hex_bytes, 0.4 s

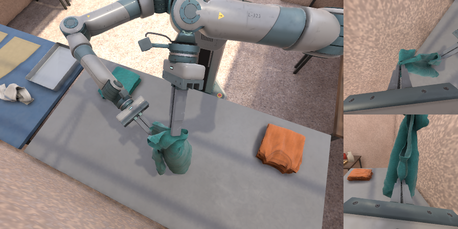R -95 669 199, 68 27 -68, -71 0 -70, 3. L -18 429 148, -14 69 -72, -39 63 68, 5. Base. Camera 979, -5 91 40, 100 6 0

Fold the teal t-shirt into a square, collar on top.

81D81A7AB7D07B57BDF7A7FA8027FF7F280E816F19800800800
